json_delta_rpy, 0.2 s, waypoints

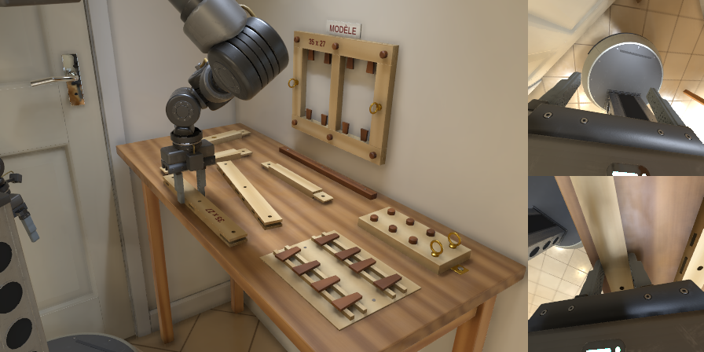R 209 -334 817, 0 0 -100, 80 -60 0, 40. L 140 172 639, 11 -15 -98, 0 -99 15, 110. Base. Camera -589 -812 1270, 86 32 -41, 35 -94 0

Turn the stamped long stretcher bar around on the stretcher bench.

{"right": {"position": {"x": -0.1, "y": -0.1, "z": -1.4}, "rotation": {"roll": -0.1, "pitch": 0.0, "yaw": 0.0}, "grip": 0.00}, "left": {"position": {"x": 0.0, "y": 0.1, "z": 0.0}}}
